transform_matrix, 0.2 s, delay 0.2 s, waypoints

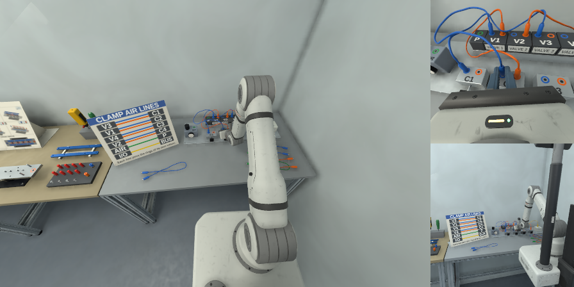R 711 63 67, 84 22 -50, 26 -97 1, 12. Base. Camera -1 147 756, 65 -3 -76, -4 -100 0
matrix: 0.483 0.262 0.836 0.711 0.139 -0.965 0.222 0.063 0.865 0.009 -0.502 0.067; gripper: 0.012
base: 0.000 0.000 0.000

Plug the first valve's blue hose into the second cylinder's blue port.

matrix: 0.501 0.262 0.825 0.713 0.141 -0.965 0.221 0.063 0.854 0.006 -0.521 0.053; gripper: 0.000
base: 0.000 0.000 -0.001
